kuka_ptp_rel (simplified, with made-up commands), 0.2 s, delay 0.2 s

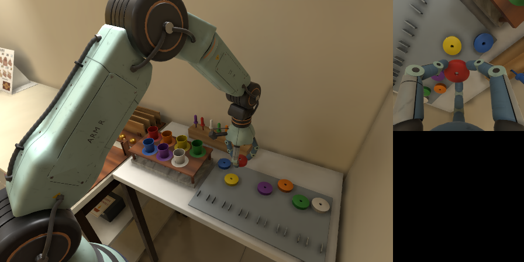R joints 7 34 94 1 43 -25, 516 -63 99, 0 -1 -100, 95 30 0, 43, tips 0 -30 146, 22 12 145, -28 18 146. Torso joints 275. Base. Camera 11 -340 644, 59 55 -60, 65 -76 -5

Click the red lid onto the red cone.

PTP_REL {A1 -5.04, A2 -2.26, A3 1.85, A4 -1.29, A5 0.23, A6 4.08}
GRIP(27.9)
